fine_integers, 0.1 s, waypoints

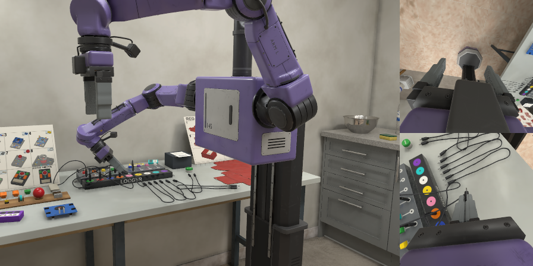R 280 -564 101, -64 21 -74, 31 95 0, 5. L 537 151 429, 0 0 -100, 0 -100 0, 94. Base. Camera 712 907 503, -49 -86 -16, -87 49 1
28014,-56354,10067,-3749,-23842,-1467,529,53656,15105,42890,-31415,-2,21,9400,0,0,0

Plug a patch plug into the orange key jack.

31256,-66193,16579,-5575,-28674,-332,44,53678,15064,42879,-31407,-3,4,9400,-3,0,4
